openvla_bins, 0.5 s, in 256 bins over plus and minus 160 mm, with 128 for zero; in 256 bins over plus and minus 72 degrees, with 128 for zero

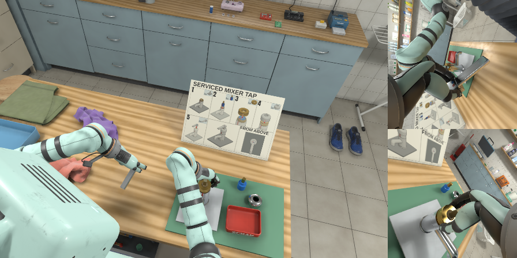R 40 204 991, -7 67 74, 98 -8 16, 44, tips 12 10 105, 18 67 106, 3 68 106. L -201 134 935, 14 35 93, -89 -37 27, 19, tips 10 -22 104, 17 -53 106, 3 -54 105. Base. Camera 1001, 6 -67 -74

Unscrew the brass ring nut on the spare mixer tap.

129 128 128 128 127 127 87 129 144 125 128 119 126 128 122 126 129 128 128 128 128 128 14 128 128 128 128 128 128 128 128 128 128 128 128
